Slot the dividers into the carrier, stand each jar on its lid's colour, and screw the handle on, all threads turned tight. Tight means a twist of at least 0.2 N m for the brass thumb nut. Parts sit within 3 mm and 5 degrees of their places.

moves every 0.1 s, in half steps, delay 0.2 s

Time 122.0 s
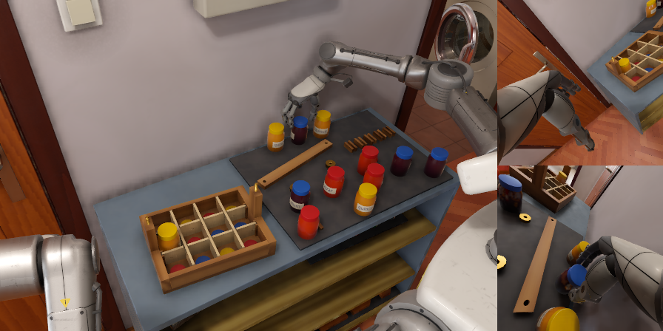C543 R546714535500600500406500466059t512513634i525588636m507588635r489544571e630649486 L421671356500600500534500406104t509510633i525388635m507387635r489387631e465667267

R503494499t502509500i500495500m500494500
R500480494500498500500t500499500m500499500
R498464482502494501500t501514497i500492498m500494498r500500499
R496448458502488501500t503530491i499484496m500486495r500500497
R494438434500482500500t505542484i498479494m499481493e517464500
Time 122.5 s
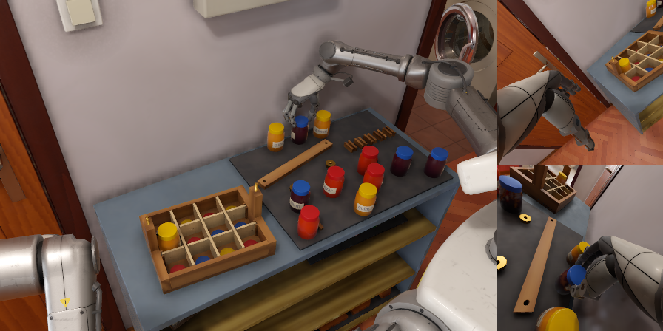C543 R547713535500600500406500466043t514521635i525579636m507580636r489544571e630648486 L421671356500600500534500406104t509510633i525388635m507387635r489387631e465667267

R489438417497476501500t504540485r500500497e514462497
R485446407497472501500t504541485i497477494m499479493r500500497e508468496
R480452403498470499500t504540485i497476493r500500497
R476454402500470500500t504539486i497477494r500500497
R471456402500470500500t503536488i497480495m500482494r500501497
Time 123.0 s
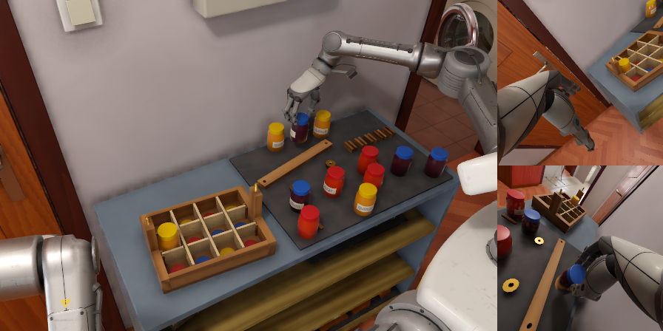C543 R544700520500600500412500452039t514524634i526578635m506579635r489544567e636639485 L421671355500600500534500406104t509510633i525388635m507387635r489387631e465667267

R470458402498470499500t503533489i498482495m500484494r500501497e472482496
R467460403498468499500t502530491i498483496m500485495r500501497e462480495
R462458405497468501500t502527492i498484496m500486496e453482494
R459458409497470501500t502526492i498485496m500487496r500501498e445486493
R456458410498470499500t502525493m500488496r499502499e438488490
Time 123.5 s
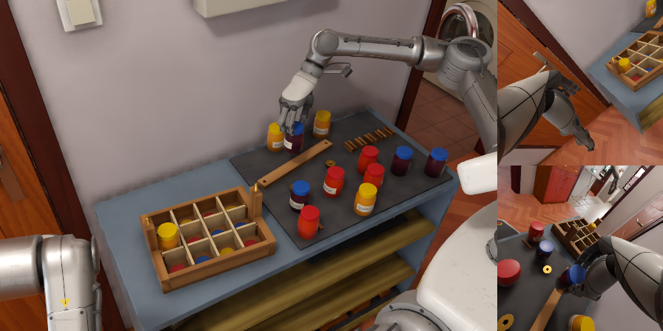C543 R536688494500600501429501430039t514523634i526578636m506579635r489545562e632632484 L421671355500600500534500406104t509510633i525388635m507387635r489387631e465667267

R454458411500468500500t502527493m500487496e428488487
R450458414500470500500t503533490i498483496m499484495e423490483
R447460417498470499500t503535488i497481495m499483494e422488476
R444462418497470501500t503536488e415488471
R440464419499470502500t503535488e409490465
